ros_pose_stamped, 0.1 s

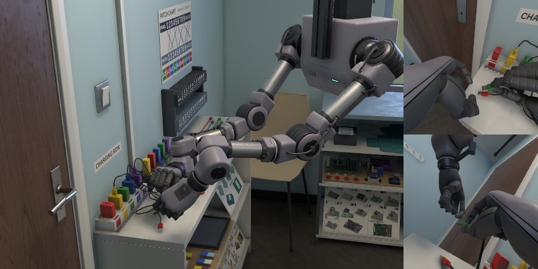R 710 46 98, 59 60 -54, 34 42 84, 0, tips 21 38 125, 21 54 121, 5 34 76, -11 32 67, -26 33 61. L 708 105 91, -6 -57 -82, -98 -11 15, 13, tips 15 -27 108, 23 -66 110, 5 -44 74, -11 -40 66, -27 -38 59. Base. Camera 1152 1322 785, -39 -86 -34, -91 42 -3
right_pose: {position: {x: 0.7099, y: 0.0460, z: 0.0979}, orientation: {x: 0.311, y: 0.822, z: 0.437, w: 0.192}}
right_gripper: {position: 0.0000}
right_thumb: {thumb_x: 0.0207, thumb_y: 0.0381, thumb_z: 0.1248}
right_index: {index_x: 0.0211, index_y: 0.0538, index_z: 0.1213}
right_middle: {middle_x: 0.0050, middle_y: 0.0339, middle_z: 0.0761}
right_ring: {ring_x: -0.0106, ring_y: 0.0323, ring_z: 0.0671}
right_little: {little_x: -0.0260, little_y: 0.0327, little_z: 0.0607}
left_pose: {position: {x: 0.7076, y: 0.1046, z: 0.0907}, orientation: {x: 0.724, y: -0.621, z: 0.172, w: 0.248}}
left_gripper: {position: 0.0129}
left_thumb: {thumb_x: 0.0155, thumb_y: -0.0269, thumb_z: 0.1081}
left_index: {index_x: 0.0226, index_y: -0.0659, index_z: 0.1095}
left_middle: {middle_x: 0.0050, middle_y: -0.0436, middle_z: 0.0742}
left_ring: {ring_x: -0.0113, ring_y: -0.0398, ring_z: 0.0657}
left_little: {little_x: -0.0271, little_y: -0.0378, little_z: 0.0593}
base: {forward: 0.0000, left: 0.0000, turn_left: 0.000}

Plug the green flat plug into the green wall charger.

right_pose: {position: {x: 0.7108, y: 0.0478, z: 0.0984}, orientation: {x: 0.311, y: 0.821, z: 0.437, w: 0.192}}
right_thumb: {thumb_x: 0.0255, thumb_y: 0.0741, thumb_z: 0.1051}
right_index: {index_x: 0.0190, index_y: 0.0313, index_z: 0.1081}
right_middle: {middle_x: 0.0050, middle_y: 0.0337, middle_z: 0.0767}
right_ring: {ring_x: -0.0101, ring_y: 0.0317, ring_z: 0.0679}
right_little: {little_x: -0.0263, little_y: 0.0327, little_z: 0.0608}
left_pose: {position: {x: 0.7087, y: 0.1065, z: 0.0917}, orientation: {x: 0.723, y: -0.620, z: 0.172, w: 0.250}}
left_gripper: {position: 0.0131}
left_thumb: {thumb_x: 0.0154, thumb_y: -0.0262, thumb_z: 0.1081}
left_index: {index_x: 0.0230, index_y: -0.0664, index_z: 0.1095}
left_middle: {middle_x: 0.0050, middle_y: -0.0436, middle_z: 0.0744}
left_ring: {ring_x: -0.0115, ring_y: -0.0401, ring_z: 0.0653}
left_little: {little_x: -0.0271, little_y: -0.0380, little_z: 0.0597}
base: {forward: 0.0167, left: 0.0428, turn_left: -0.045}
